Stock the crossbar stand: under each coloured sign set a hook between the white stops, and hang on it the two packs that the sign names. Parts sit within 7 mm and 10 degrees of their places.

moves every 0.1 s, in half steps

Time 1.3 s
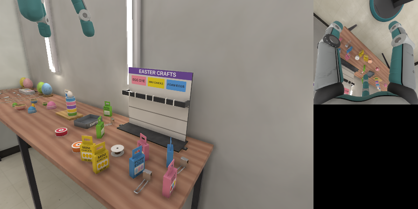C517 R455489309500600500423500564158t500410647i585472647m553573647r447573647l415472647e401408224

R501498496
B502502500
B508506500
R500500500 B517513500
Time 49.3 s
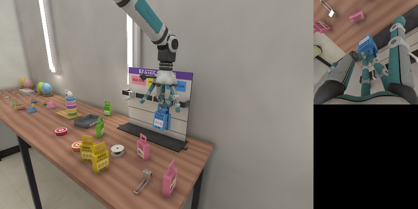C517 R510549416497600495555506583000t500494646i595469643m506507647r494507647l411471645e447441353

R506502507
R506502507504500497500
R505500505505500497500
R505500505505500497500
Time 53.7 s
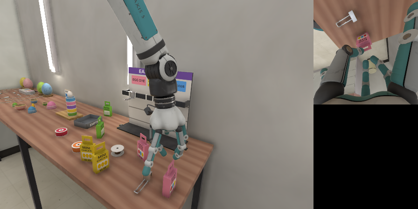C517 R515569354516599495594483472025t500479647i612463630m512517647r488517647l387463629e448427329

R499508494
hold
hold
hold
R500506500
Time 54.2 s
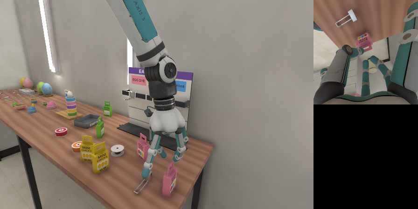C517 R515570354517598495594482471025t500479647i612463630m512517647r488517647l387463629e449428329

R502514500t500502500m499498500r501498500
R504522497502502500500t500506500m497496500r503496500
R504526497m497496500r503496500
R502522498t500506500m497495500r503496500
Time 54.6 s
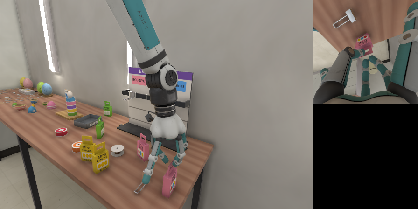C517 R516575354517598495594483470017t500484647i612463630m510514647r490514647l387463629e452431330

R502512498t500506500m497495500r503495500
Rt500506500m497495500r503495500
Rt500506500m496495500r504495500
Rt500506499m496495499r504495499
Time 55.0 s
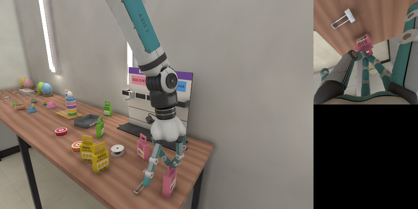C517 R516576354517598495594482470005t500491647i612463630m507509648r493509648l387463629e453432331

Rt500506499m495494501r505494501
Rt500502499m498498498r505494501
Rt500506496i499501501m495495495r505495495l501501501
Rt500511493i495502505m493491492r507492491l504502504
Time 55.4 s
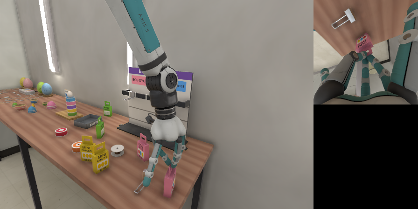C517 R516576354517598495594483470001t500493647i612464630m507507648r494506649l388464630e452432331

Rt500514491i494502505m491489491r508490489l506502505
Ri494502505m491490492r508490491l506502505
Ri494502505m491489492l506502505
Ri494502505r509490492l506502505
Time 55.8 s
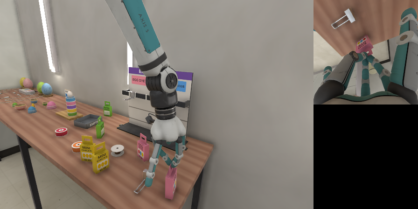C517 R516576354517598495594482470000t500494646i605466636m506507647r494507648l394466636e453432331

Ri494502504l506502505
Ri494502504l506502504
R498486500
R494472501500498500500i495502503m491488491r508490492l501500501
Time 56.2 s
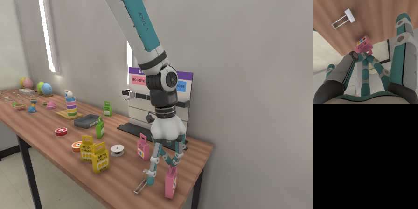C517 R516575354517598495594482471000t500494646i599468640m506507647r494507648l401468640e452431331

R489458504498492502500i495502503l504501502
R484446510498484502500
R469440527499476504500i496501502m490488491l503501502
R452440547497470505500r508491493l503501502
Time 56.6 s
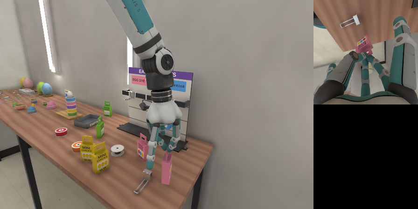C517 R511564358515599496597484484000t500494646i594470643m506507647r494507647l404469642e445425329

R442450563497468505500
R436464575497468505500i497501501l502501501
R435472579497470507500
R433474579499470506500
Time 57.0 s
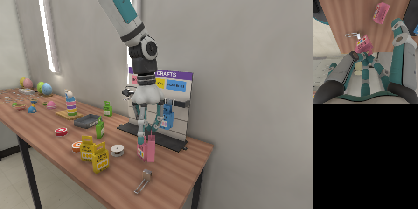C517 R497556375513599497599488507000t500494646i590471645m506507647r494507647l406470644e435421332

R433474579499470504500i498500501l501500500
R433474579499468504500
R435474579499468506500
R435476579501470506500m489488490r508492494l503501501
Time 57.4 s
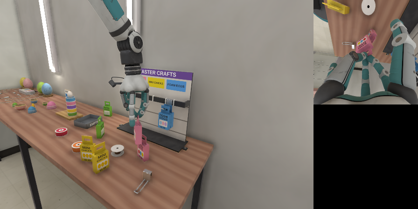C517 R483551392510599498595491530000t500494646i589471645m506507647r494507647l408470644e428419337

R435476579501470504500
R435474579501470504500
R434474577499470504500
R434474577499470504500
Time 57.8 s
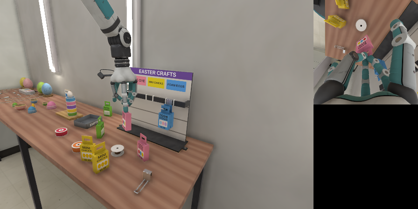C517 R469546410508600499586493551000t500494646i589471645m505507647r494507648l410471645e422419341

R435476579501468504500
R435476579503468505500
R444482583501468506500
R458492584501466504500
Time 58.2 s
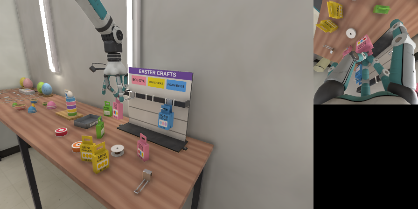C517 R455542428505600501572496570000t500494646i589471645m505507647r494507648l410471645e418422348

R482510581503466504500t499512493m489487489r507492494l501500500
R501520573503470504500
R513524554503478504500
R518520535502484502500t499512492
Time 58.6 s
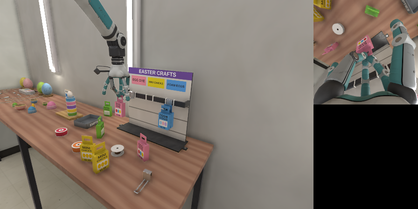C517 R455546443502600503556497583000t500494646i589471645m505507647r493507648l412471645e420430359

R513512516t499512492
R508504507502496500500t499512492r507493494
Rt499512493
Rt499512493m489487489
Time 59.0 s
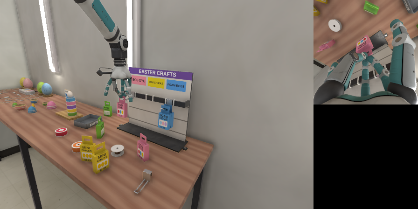C517 R457548444502600503554496584000t500494646i589471645m505507647r493507648l412471645e422433361

Rt498512493r507493495
Rt498512492
Rt498512492
Rt499512493m490487490r510489492
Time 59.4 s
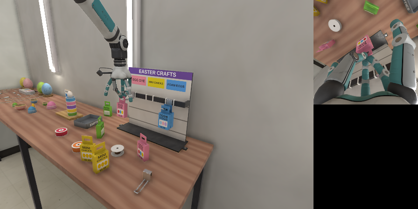C517 R457548444502600503554496584000t500495646i589471645m505507647r493508648l412471645e422433361

Rt499512493m489486489r510489491
Rt499512493
R501498496t499512492m489486489
Rt499512492
Rt499512492
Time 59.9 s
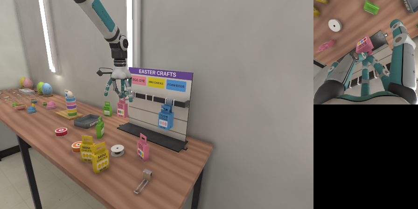C517 R457548444502600503554496584000t500494646i589471645m505507647r494507647l412471645e422432361

Rt499512493
Rt499512493
Rt499512493
R502498498496500503500t498512492m490486489
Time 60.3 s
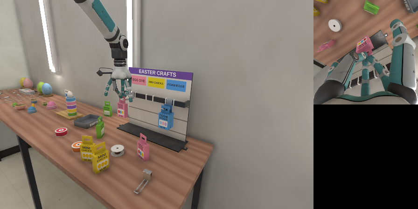C517 R457548444502600503554496584000t500494646i589471645m505507647r494507647l412471645e422432361

R502500502493500504500t498512492
R503502505491498506500t498512492
R503502505491498506500t499512493r509490492
R505500505493498506500t499512493
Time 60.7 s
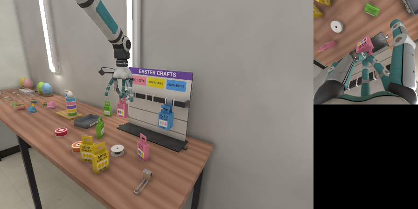C517 R457548446498600497553503585000t500494646i589471645m506506647r494507647l412471645e423436365

R506498507t499512493
R506500507t499513492
R506498507t499513492
R507500505t499512492m490486489
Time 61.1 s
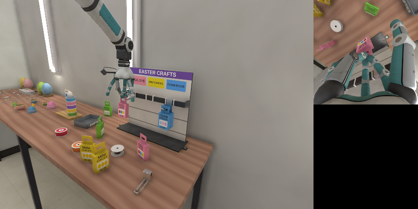C517 R458549448497600496553505585000t500494646i589471645m506506647r494507647l412471645e425439367

R508500507t499512493
R508502507502500500500t499512493
R505500505504500497500t499512493
R505500505505500497500t499513492
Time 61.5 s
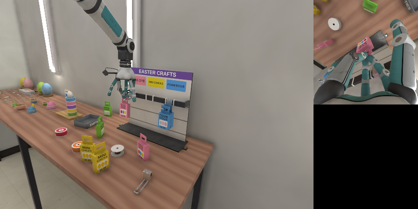C517 R460549450498600497553504585000t500494646i589471645m506506647r494507647l412471645e425441368

R503500505507500496500t499513492
R505502503511500494500t499512492
R505500503514500491500t499512492
R503500504512500491500t499506496m495492495r505495496
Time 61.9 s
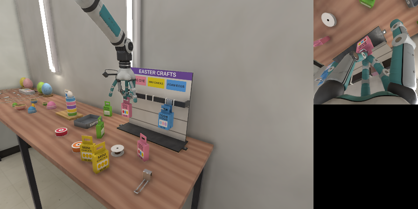C517 R461550451501600503553497585000t500494646i589471645m506506647r494507647l412471645e424438366

R502500502507500494500t500500501m500499500r500499500
Rt500499500m500501500r500501500
R502498500m500501500r499501500
Rt500500499m500501499
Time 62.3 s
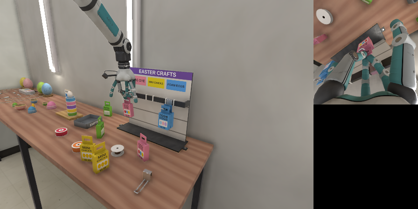C517 R461550452505600507552491585004t500492647i589471645m507508648r493508648l412471645e424438366

Rt500499499i502500499r500501499l498500499
Rt500495499i504499498m502503499r498503499l496499498
Rt500492499i513496492m502504499r498504499l486496493
Rt500494500i513496492l485495492
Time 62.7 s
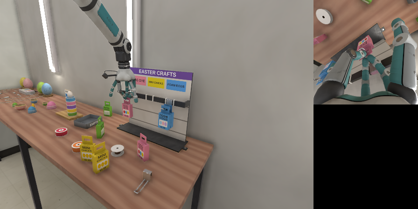C517 R461550452505600507552491585009t500488646i593470643m508510646r491510647l407470643e424438366

Rt500497501i513496492r500502500l483495489
Rt500500501i511497493m500501501l489496491
Ri509497493l492497493
Ri507498494
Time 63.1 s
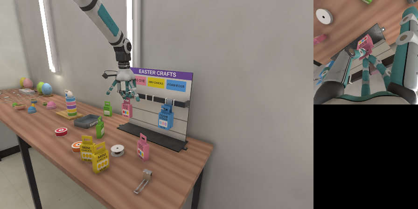C517 R461550452505600507552491585014t500485647i609465633m509512647r491512647l390464632e424438366

Rl497499497
hold
hold
R499486494
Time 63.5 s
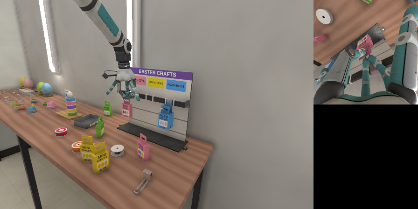C517 R461550452505600507552491585014t500485647i609465633m509512647r491512647l388463630e424438366

R498474492t500499500i504499496m501501500r499501500
R495470487t500495500m503504500r497504500
R491476477t500492500m505507500r495507500
R493488457t500492500
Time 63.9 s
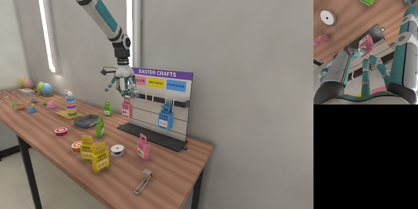C517 R460546450505600507552491585021t500481647i609465632m511515647r489515647l388463629e422434363

R501502434
R515518415498498502500
R528528406r499501500
R540536406496498503500
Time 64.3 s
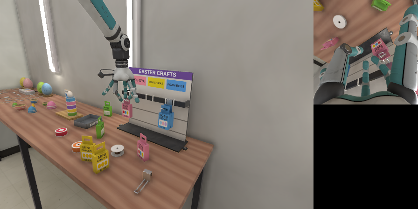C517 R463549434504600507552492585031t500476647i609465632m514519647r486519647l388463629e423428355

R542538409496498501500
R543540411496498501500
R542540409498498500500
R544540409498498500500
